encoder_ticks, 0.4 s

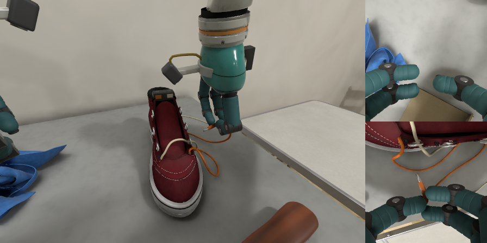R joints 74 47 -64 111 68 -99 76, 434 -137 904, 15 -14 -98, 99 2 15, 0, tips 0 -9 130, 12 8 131, -12 2 130. L joints 108 62 -99 129 85 -68 127, 373 142 953, 17 2 -99, -78 -60 -15, 14, tips 0 16 129, 12 -15 130, -12 -15 131. Torso joints 482. Base. Head -12 30. Camera 197 -19 1062, 85 -18 -50, -21 -98 0
2890,2579,1324,3316,2825,917,2910,0,0,-9,130,12,8,131,-12,2,130,3279,2755,926,3520,3019,1273,3492,14,0,16,129,12,-15,130,-12,-15,131,482,0,0,2048,1912,2391

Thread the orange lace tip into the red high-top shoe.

2993,2466,1207,3304,2814,903,3393,0,0,-4,127,12,3,129,-12,1,129,3280,2757,927,3521,3019,1273,3493,14,0,16,129,12,-15,130,-12,-15,131,481,0,0,2048,1912,2391
